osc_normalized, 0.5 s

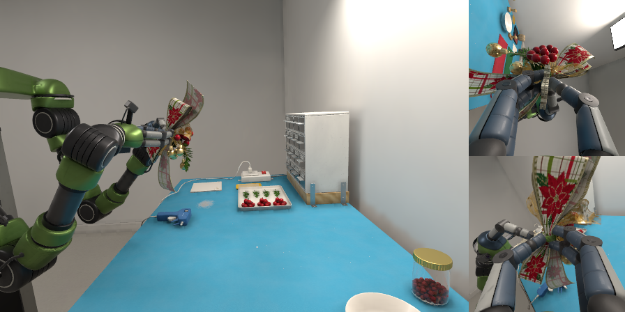R 597 -80 317, 60 79 -8, 74 -59 -31, 4, tips 0 -10 142, 12 15 147, -12 7 144. L 586 -32 311, 59 -81 3, 2 5 100, 0, tips 0 8 143, 12 -9 146, -12 -9 146. Camera 808 -790 364, -3 99 -17, 100 2 -6

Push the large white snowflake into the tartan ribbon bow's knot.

[0.000, 0.000, 0.000, 0.000, 0.000, 0.000, 1.00, 0.000, 0.000, 0.000, 0.000, 0.006, 0.000, 0.000, 0.000, 0.000, 0.000, 0.000, 0.000, 0.000, 0.000, 0.000, 0.99, 0.000, 0.000, 0.000, 0.000, 0.000, 0.000, 0.000, 0.000, 0.000]
